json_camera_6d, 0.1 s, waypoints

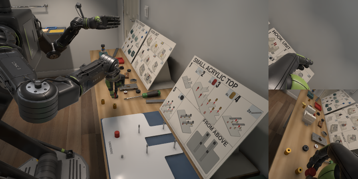R -97 19 918, 2 85 53, 10 -53 85, 12, tips 14 32 124, 24 59 125, 6 60 125, -10 43 56, -22 42 51. L -136 -381 1093, 64 30 -71, -76 34 -55, 96, tips 15 12 123, 21 -106 124, 4 -106 125, -13 -107 122, -28 -104 102. Base. Camera 544, 0 -88 -47
{"right": {"position": [-0.097, 0.019, 0.918], "rotation": [-0.995, -0.035, 0.095, 0.099, -0.525, 0.845], "gripper": 0.012, "thumb": [0.014, 0.032, 0.124], "index": [0.024, 0.059, 0.125], "middle": [0.006, 0.060, 0.125], "ring": [-0.010, 0.043, 0.056], "little": [-0.022, 0.042, 0.051]}, "left": {"position": [-0.136, -0.381, 1.093], "rotation": [-0.078, -0.891, -0.447, -0.763, 0.343, -0.549], "gripper": 0.096, "thumb": [0.015, 0.012, 0.123], "index": [0.021, -0.106, 0.124], "middle": [0.004, -0.106, 0.125], "ring": [-0.013, -0.107, 0.122], "little": [-0.028, -0.104, 0.102]}, "base": [0.000, 0.000, 0.000]}

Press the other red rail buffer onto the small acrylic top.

{"right": {"position": [-0.083, 0.062, 0.851], "rotation": [-0.994, -0.054, 0.097, 0.111, -0.523, 0.845], "gripper": 0.000, "thumb": [0.015, 0.043, 0.121], "index": [0.023, 0.055, 0.124], "middle": [0.006, 0.054, 0.123], "ring": [-0.010, 0.042, 0.056], "little": [-0.021, 0.041, 0.051]}, "left": {"position": [-0.136, -0.381, 1.094], "rotation": [-0.079, -0.891, -0.447, -0.762, 0.343, -0.549], "gripper": 0.096, "thumb": [0.015, 0.012, 0.123], "index": [0.021, -0.106, 0.124], "middle": [0.004, -0.106, 0.125], "ring": [-0.013, -0.107, 0.122], "little": [-0.028, -0.104, 0.102]}, "base": [0.000, -0.001, 0.000]}
